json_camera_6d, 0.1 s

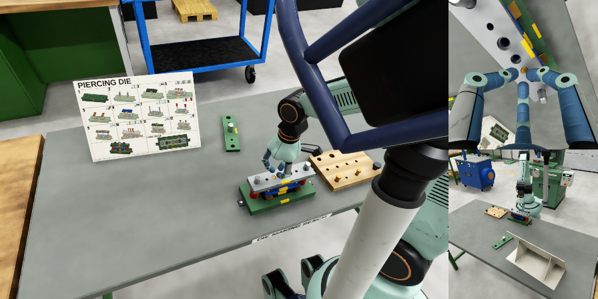R 169 67 799, -4 68 73, -71 50 -50, 13, tips 0 -16 145, 12 7 144, -12 7 144. Base. Camera 759, 3 -69 -73
{"arm": {"position": [0.169, 0.067, 0.799], "rotation": [0.708, 0.537, -0.459, -0.706, 0.500, -0.503], "gripper": 0.013, "thumb": [0.000, -0.016, 0.145], "index": [0.012, 0.007, 0.144], "middle": [-0.012, 0.007, 0.144]}, "base": [0.000, 0.000, 0.000]}

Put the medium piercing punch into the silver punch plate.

{"arm": {"position": [0.198, 0.048, 0.789], "rotation": [0.701, 0.540, -0.465, -0.712, 0.495, -0.499], "gripper": 0.028, "thumb": [0.000, -0.022, 0.146], "index": [0.019, 0.011, 0.146], "middle": [-0.019, 0.011, 0.146]}, "base": [0.000, 0.000, 0.000]}
